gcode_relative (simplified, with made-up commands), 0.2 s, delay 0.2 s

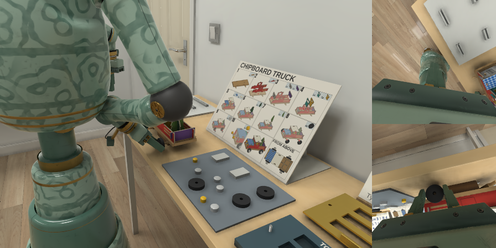R 257 -154 26, 64 -27 -72, 40 92 0, 43. L 333 191 145, 0 2 -100, 34 -94 -2, 0. Base. Camera -312 -755 450, 71 59 -39, 64 -77 0

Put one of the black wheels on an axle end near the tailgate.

T1 G91 G1 X2.0 Y-1.0 Z-0.1 A0.0 B0.0 C0.0 S33.5
T2 G91 G1 X0.0 Y0.0 Z0.0 A0.0 B0.0 C0.0 S0.3
